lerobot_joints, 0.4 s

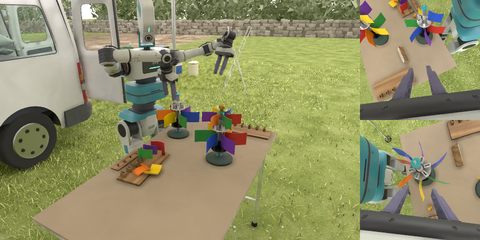R joints 117 37 -103 114 -55 72 -14, 345 -61 1074, -17 28 -94, 98 -8 -20, 66. L joints 115 74 -89 94 -57 104 -63, 399 340 1159, -2 -42 -91, -100 5 1, 38. Torso joints 403. Base. Camera 1439 -1085 1527, -65 66 -38, 71 70 -1
{"right_j1.pos": 116.6, "right_j2.pos": 37.4, "right_j3.pos": -103.3, "right_j4.pos": 113.7, "right_j5.pos": -54.7, "right_j6.pos": 72.4, "right_j7.pos": -13.6, "right_grip.pos": 52, "left_j1.pos": 114.6, "left_j2.pos": 74.1, "left_j3.pos": -89.4, "left_j4.pos": 94.3, "left_j5.pos": -56.6, "left_j6.pos": 103.8, "left_j7.pos": -62.6, "left_grip.pos": 29, "t1.pos": 402.7, "forward.pos": 0.0, "left.pos": 0.0, "turn_left.pos": 0.0}

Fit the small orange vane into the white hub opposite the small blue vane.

{"right_j1.pos": 116.2, "right_j2.pos": 44.3, "right_j3.pos": -107.3, "right_j4.pos": 114.6, "right_j5.pos": -55.9, "right_j6.pos": 70.9, "right_j7.pos": -3.8, "right_grip.pos": 52, "left_j1.pos": 114.6, "left_j2.pos": 74.1, "left_j3.pos": -89.4, "left_j4.pos": 94.3, "left_j5.pos": -56.7, "left_j6.pos": 103.8, "left_j7.pos": -62.6, "left_grip.pos": 29, "t1.pos": 402.7, "forward.pos": -0.2, "left.pos": 0.0, "turn_left.pos": 0.0}
